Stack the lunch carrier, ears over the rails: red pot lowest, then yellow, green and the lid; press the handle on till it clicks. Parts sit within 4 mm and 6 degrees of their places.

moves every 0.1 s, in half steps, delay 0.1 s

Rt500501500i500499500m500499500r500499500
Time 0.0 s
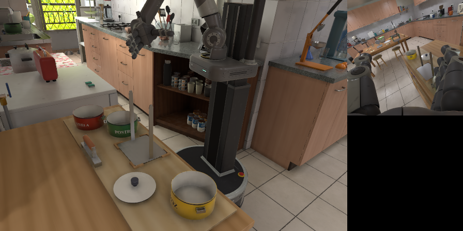C528 R480548512526507404409536478152t500408676i530590678m500590678r470590678e520464587

R497502500504500502500t500505500i500495500m500495500r500495500
R493506498511498504500
R488512494518498506500t500504500i500496500m500496500r500496500
R481518492525498508500t500502500i500500499m500500499r500500499
R477518490532498511500t500511504i500494502m500494502r500494502
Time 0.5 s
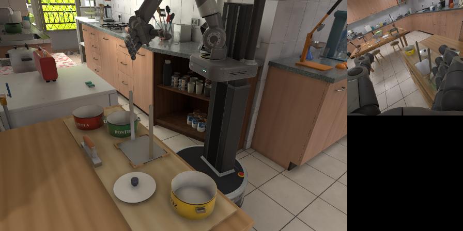C528 R477550511527518405408535480148t500413676i530585678m500585678r470585678e522463586

R477518490534500511500t500502500i500498500m500498500r500498500
R477520490536500512500t500511503i500494502m500494502r500494502
R478520489537500511500t500522504i500488503m500488503r500488503
R478520489538500508500t500502500i500499500m500499500r500499500
R478520489538502508500t500510502i500495501m500495501r500495501
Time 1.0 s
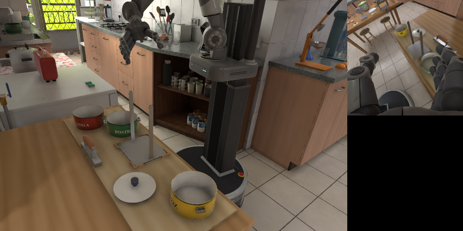C528 R471556509525550417405531490125t500428680i530576681m500576681r470576681e529460581

R477520490536502510500t500485495i500508497m500508497r500508497
R478520489535502508500
R478520489536504507500
R477522488538506506500
R474522487538508506500
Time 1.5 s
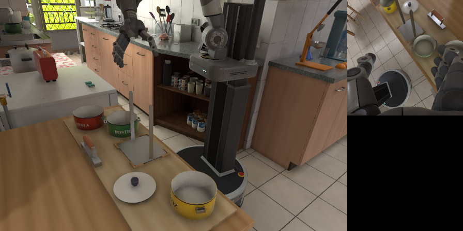C528 R464563507520577440404526503142t500417676i530582678m500582678r470582678e531459576

R473526486535510505500
R472528487534512504500
R470532485534516504500
R466538484531520503500
R462542482527524504500
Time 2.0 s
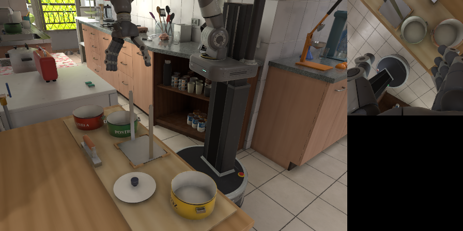C528 R456572503512594467405520522145t500415676i530583678m500583678r470583678e527461569

R459544484519530508500
R460546486510534510500
R463542486500534513500
R467540488493532516500
R470536491487532518500
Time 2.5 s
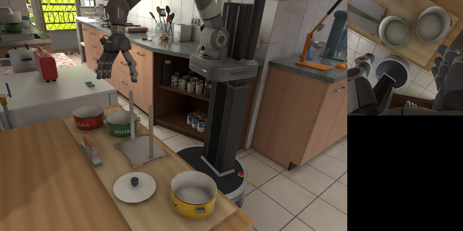C528 R444584499496597476414509551145t500415676i530583678m500583678r470583678e520466560

R474534493485530520500
R475532494483528521500
R478530495483526524500
R479530493482524525500
R479528493482524525500
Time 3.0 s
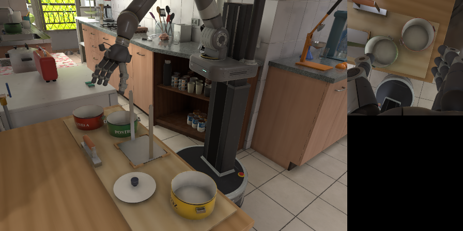C528 R436593496470589467429503571145t500415676i530583678m500583678r470583678e520466559

R479530496482524525500
R482530497483522527500
R479530496483522527500
R478532495483522527500
R478532495484522525500e452536479
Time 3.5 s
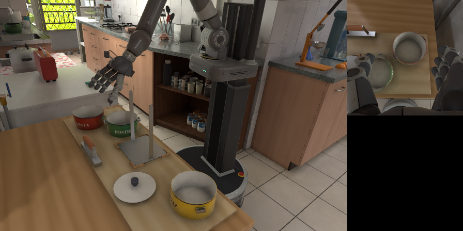C528 R429601494443573463446500584145t500415676i530583678m500583678r470583678e512470561

R477532493488522523500e457540465
R481528492492518519500
R485522497494514512500
R490514500498508507500
hold
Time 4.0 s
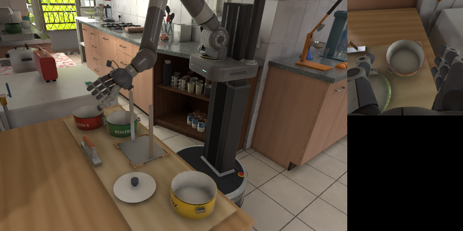C528 R424608492426559467460500592145t500415676i530583678m500583678r470583678e501479554

hold
hold
hold
R496514501
R490528500
R482542497
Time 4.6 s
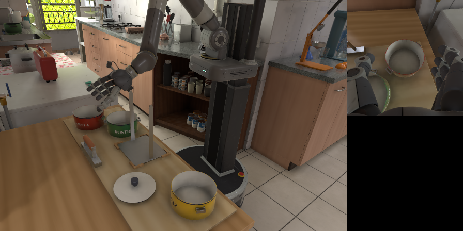C528 R423609492425558468460500592145t500415676i530583678m500583678r470583678e499481553

R479552493
R474554490
R471548490
R477534490
R484522493
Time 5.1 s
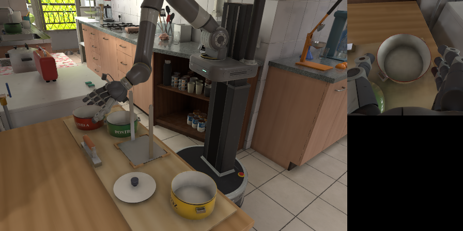C528 R417622490425558468460500592145t500415676i530583678m500583678r470583678e489493550

R492510496
hold
R500500500
hold
Rt500505500i500496500m500496500r500496500
Rt500513500i500488500m500488500r500488500
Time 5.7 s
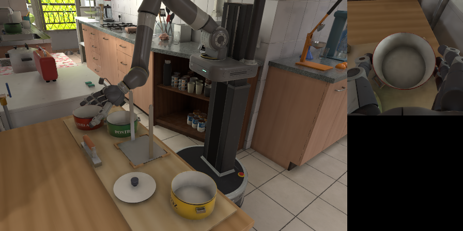C528 R414625488425558468460500592145t500415676i530583678m500583678r470583678e487496549

R500498497i500488500m500488500r500488500
Rt500509500i500489500m500489500r500489500
R500500500t500501502i500500501m500499501r500500501
R500500503t500516504i500494502m500490502r500494502
Rt500533504i500487503m500483503r500486503
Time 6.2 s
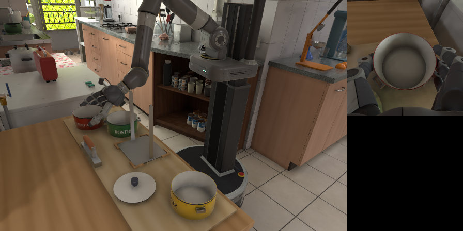C528 R414625488425558468460500592127t500423676i530571679m500574678r470572678e487496548

Rt500538502i500483502m500480503r500482502
R500498500t500539499i500479500m500475501r500478500
R502482499t500539498
R505462496
R510436490500504500500
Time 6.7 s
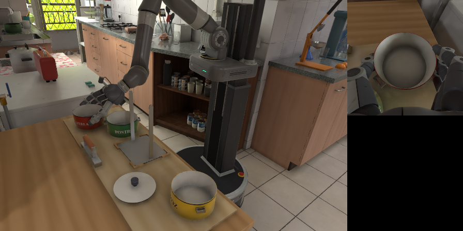C528 R414623488425558468460500592123t500426677i530569679m500572678r470569679e488495549

R519420482500508500500
R527410470501512502500
R534408462501514502500
R540410457500516500500
R543412455500518500500
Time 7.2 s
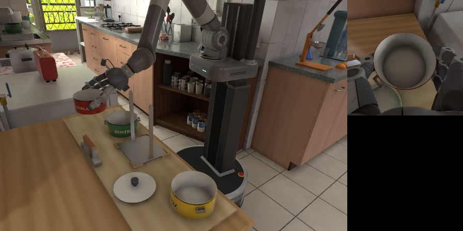C528 R421600481422558475469500595123t500426677i530569679m500572678r470569679e505480545

R546416452500518500500
R550418450500518500500e554474490
R554422449500520500500
R557426446500520500500
R563432444501518502500
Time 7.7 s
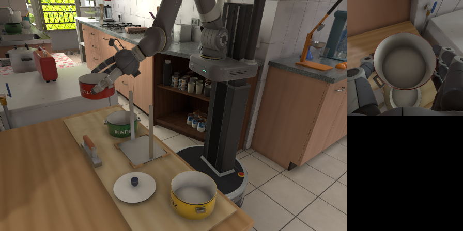C528 R434578468419558489487500599123t500426677i530569679m500572678r470569679e522471541

R567440443501518502500
R572450442500520500500
R576460439500520500500
R582474436500520500500
R584486438500520500500t500538500i500482501m500477502r500480501
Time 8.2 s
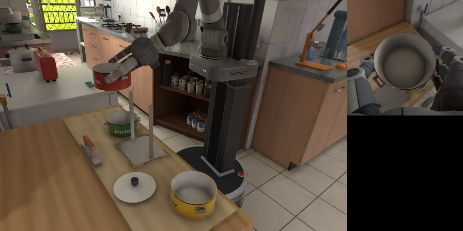C528 R454564452419558504505500600123t500426677i530569679m500572678r470569679e530472533

R579498445501518502500
R568506453501514502500
R548508467500510500500
R529506479498506501500
R514502492
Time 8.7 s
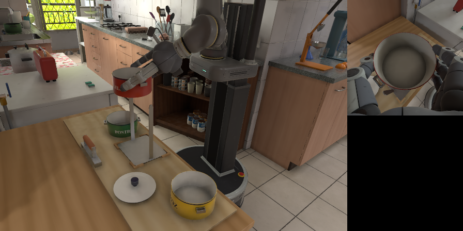C528 R472565440420558516519500598123t500426677i530569679m500572678r470569679e536481518

R506500498500500500500
hold
hold
R510502500
R519506498
R520508497
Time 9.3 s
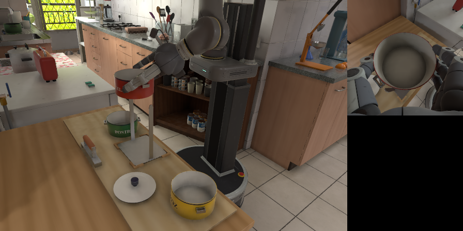C528 R474565439420558516520500598123t500426677i530569679m500572678r470569679e537482517

R517510496
R510520500
R504532502
R500542500
R500546500
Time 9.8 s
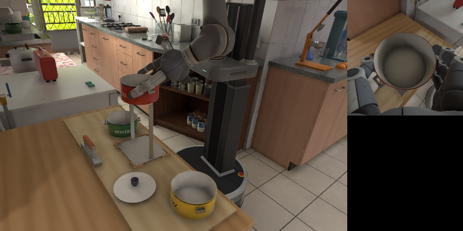C528 R478571438420558516520500598123t500426677i530569679m500572678r470569679e539484514

R501538502
R500524500e489512493
R500518500
R498516501
R501508502
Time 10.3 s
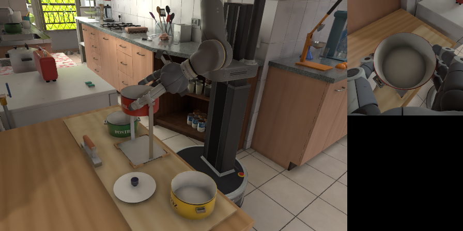C528 R478581438420558516520500598123t500426677i530569679m500572678r470569679e537488511

hold
hold
hold
R500516500
R500536500
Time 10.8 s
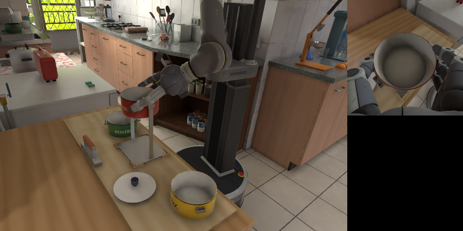C528 R478582438420558516520500598123t500426677i530569679m500572678r470569679e537489511

R500560500
R500574500
R501584502
R501588502
R500588500
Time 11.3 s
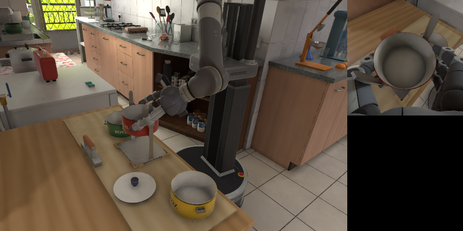C528 R478602438420558516520500598123t500426677i530569679m500572678r470569679e536497504

R500584500
R500570500
R501554502
R501536502
R501524502
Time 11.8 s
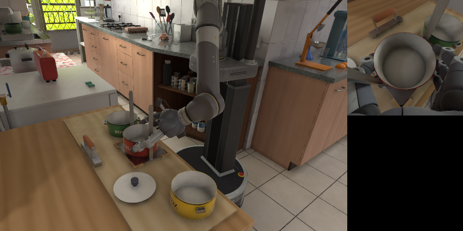C528 R477622438420558516520500598123t500426677i530569679m500572678r470569679e535510496

R500510500
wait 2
Rt500529501i500486501m500483501r500485501
Rt500510502i500495501m500494501r500495501
Rt500499500i500501500m500501500r500501500
Rt500498500i500502500m500502500r500502500
Rt500497500i500503500m500503500r500503500
Rt500497500i500504500m500504500r500504500
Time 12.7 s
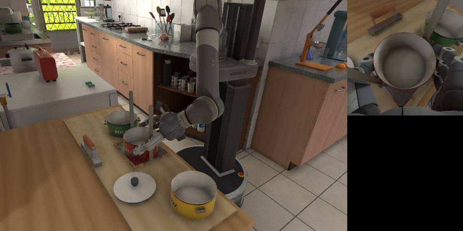C528 R477624438420558516520500598130t500422676i530572679m500575678r470572679e535512495

Rt500490499i500511500m500510500r500511500
Rt500492500m500507500
Rt500495499i500508499
Rt500499500r500507498
Rr500508498
R505498503500498500500r500509497
R517492502502494499500r500510497
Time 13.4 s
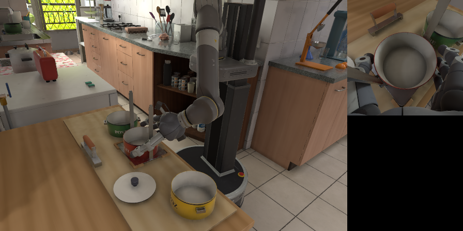C528 R478624438420558516520500598145t500415676i530582678m500583678r470577680e535512495

R526488500502490499500r500511497
R529486497500486500500e506480508
R530488496500486500500r500499500
R529488495500486500500r500496501
R531488493500484500500
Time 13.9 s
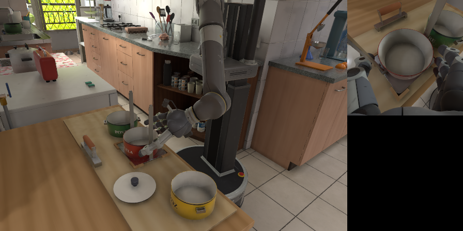C528 R484621437419558508510500600145t500414676i530583678m500583678r470587677e537507497

R532490495501484502500
R532488492501484502500
R534488491500482500500
R532488489500480500500
R531490491500478500500
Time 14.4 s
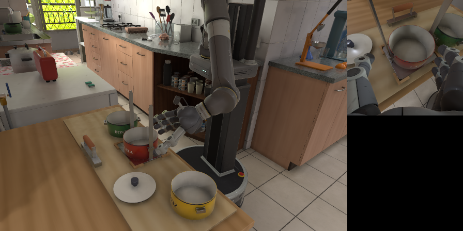C528 R493618434419558495493499600145t500414676i530583678m500583678r470584678e541501500

R533490486498478501500
R532490485498476501500r500499500
R532490482500474500500
R531490481500472500500
R531490478500470500500
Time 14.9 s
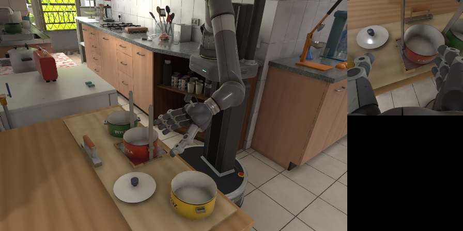C528 R502615430421557476471500596145t500414676i530583678m500583678r470583678e543496503

R528490475498468501500
R526490472498466501500e486486514
R523490468498464501500
R521492468500464500500
R521492468500464500500
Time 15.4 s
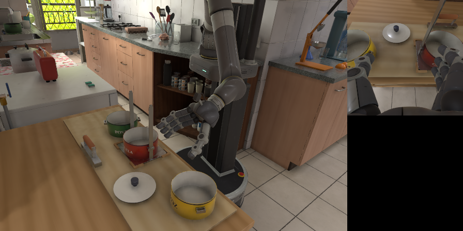C528 R510613422432556452442499582145t500414676i530583678m500583678r470583678e541491507

R518490465497464500500
R512492464497464500500
R510492464499462498500
R508492462500462500500
R504492461498464501500
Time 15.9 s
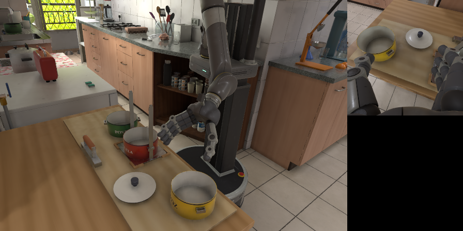C528 R516611411452556432418500557145t500414676i530583678m500583678r470583678e535489511

R503492459497464500500
R503492459499462498500
R501492460499462498500
R499492460499464498500
R497492458499464498500
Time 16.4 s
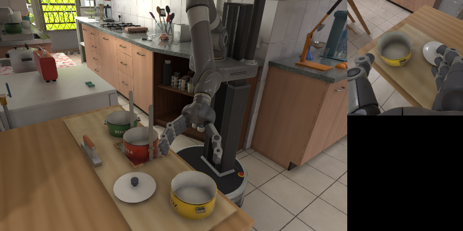C528 R518609400479555419403499525145t500414676i530583678m500583678r470583678e522492514

R497492458499464498500
R496494463499468498500
R496494470499474498500
R495494478499482498500
R496496488499488498500
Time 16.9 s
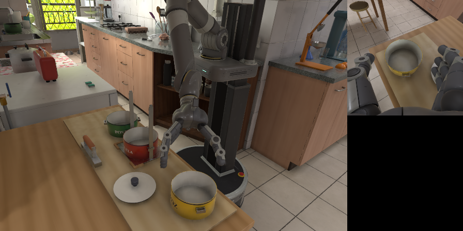C528 R519607389504555417400500495145t500414676i530583678m500583678r470583678e505502519

R498498494
hold
hold
hold
R499514498500502500500
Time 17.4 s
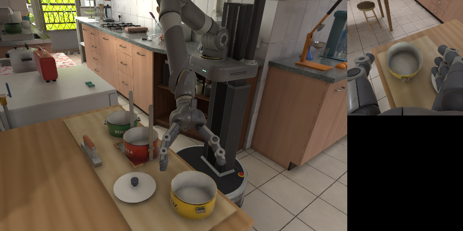C528 R518607388509555417401500489145t500414676i530583678m500583678r470583678e500505520

R501530494
R503546487498504501500
R503556482498506501500
R506558475500506500500
R503552469500506500500
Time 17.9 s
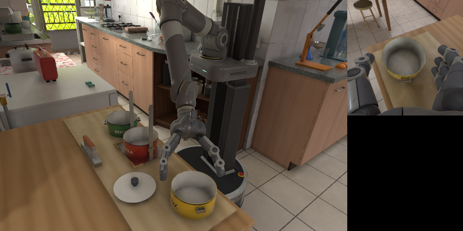C528 R519616385506554416400500492145t500414676i530583678m500583678r470583678e501512515

R501538473500506500500
R502522480
R501508489
hold
hold
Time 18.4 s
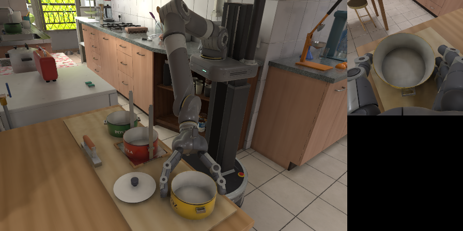C528 R519625378504554416400500496145t500414676i530583678m500583678r470583678e504520508

hold
R503500500t500504500i500495500m500495500r500495500
Rt500512500i500488500m500488500r500487500
Rt500512500i500488500m500488500
R498498501t500510500i500490500m500490500r500495500
Rt500502500r500495500
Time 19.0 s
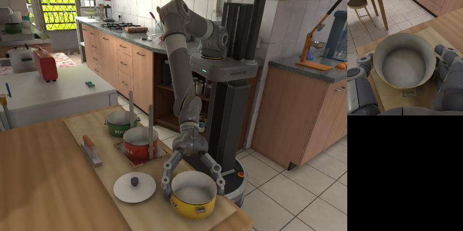C528 R519625378503554416400500496127t500423676i530573678m500573678r470572678e505520507

Rt500501502i500497501m500497501r500496501
Rt500518504i500490502m500489502r500488502
R500496500t500535503i500483502m500482502r500482502
R500484500t500540501i500482501m500480501r500480501
R498464504t500541499i500478500m500476500r500477500
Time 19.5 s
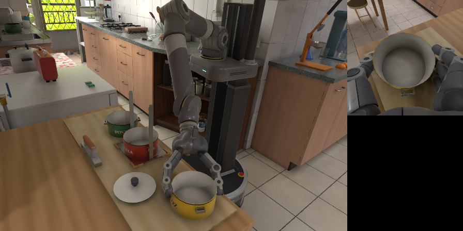C528 R519625379504554416400500496123t500424677i530568679m500570678r470569679e504520508

R493438511498496501500t500541499r500476500
R487418518500494500500
R479408528500492500500
R475406533500490500500t500539500i500479500r500477500
R470408539500488500500
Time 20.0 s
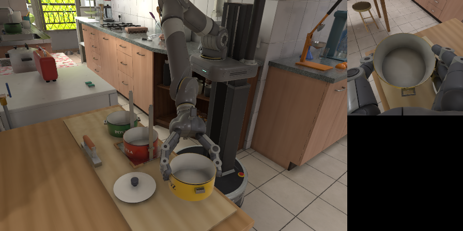C528 R517608382506554416400500492122t500425677i530568678m500570678r470569678e502508516

R467410542500486500500t500536501i500481501m500478501r500479501
R464412544500486500500t500535501i500482501m500479501r500480501
R461414547500486500500t500533501i500483501m500480501r500481501
R459418551499486498500t500532501m500481501
R454424555499484498500i500484501r500482501
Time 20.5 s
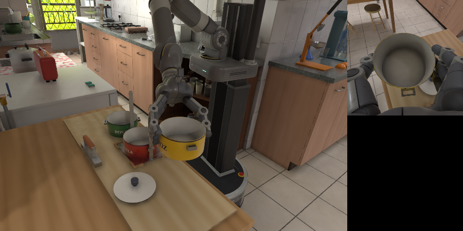C528 R508584394516555418402499481122t500425676i530568678m500570678r470569678e490499538

R449430561499484498500t500531502
R446436564499484498500m500482501e451528586
R444450571500484500500t500530502e454534583
R439462574500484500500
R437476579499484498500
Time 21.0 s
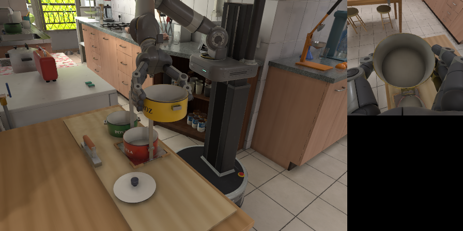C528 R495566411527555421406499467122t500424676i530568678m500570678r470569678e478504562

R439490580499486498500
R444502574499488498500
R452508564500490497500
R465508546502492499500
R478506530500494500500
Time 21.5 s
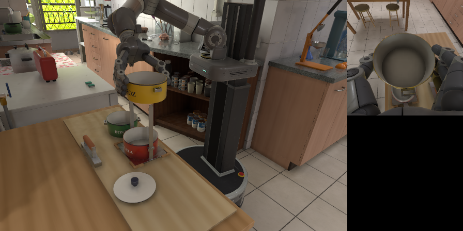C528 R479564432537554424410500456122t500424676i530568678m500570678r470569678e471513581

R491504515
R497500505
hold
hold
R495502509
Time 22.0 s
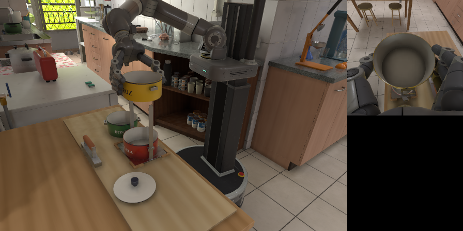C528 R477565436539554425411500454122t500424676i530568678m500570678r470569678e470515584

R489506519500498500500
R489508522
R491510518
R496520511
R498532504e490528503
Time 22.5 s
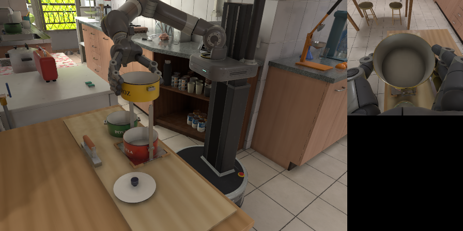C528 R474568440539554426412500453122t500424676i530568678m500570678r470569678e470516587

R500542500e489532499
R500546500e492526499
R500536500e493520498
R500526500e496514498
R500520500e497510500
